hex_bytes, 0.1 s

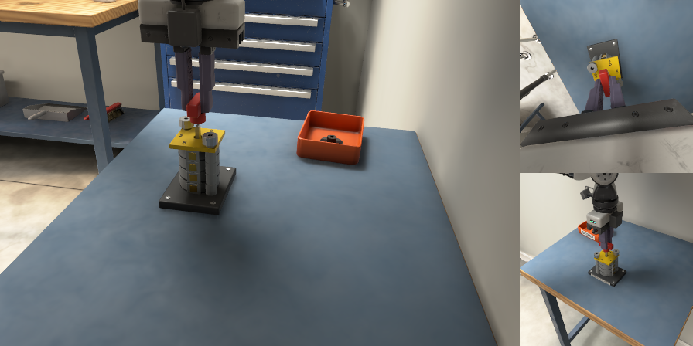R -72 190 514, 0 100 1, 99 0 -14, 13. Camera 322, 2 49 87, 100 -3 0

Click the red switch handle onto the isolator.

800801814800800800FFF
